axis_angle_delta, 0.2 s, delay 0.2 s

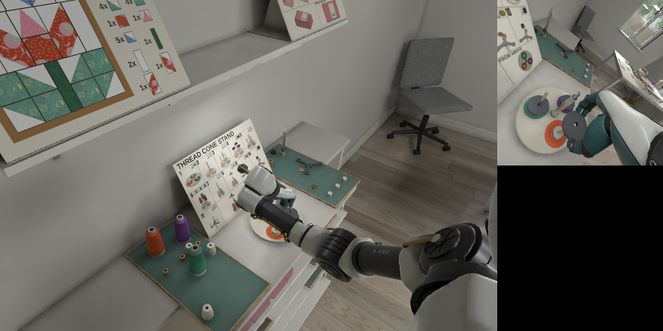R 454 -551 133, -1 0 -100, -32 -95 0, 50, tips 15 13 124, 24 78 125, 6 77 125, -10 43 56, -22 42 51. Base. Camera 146 213 941, 39 -69 -61, -87 -49 1

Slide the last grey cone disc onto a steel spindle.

position: -0.4 0.2 -0.9; gripper: 3.5; thumb: 0.1 1.3 -0.1; index: -0.1 -0.7 -0.1; middle: 0.0 -0.4 -0.1; ring: 0.0 0.0 0.0; little: 0.1 0.0 0.0
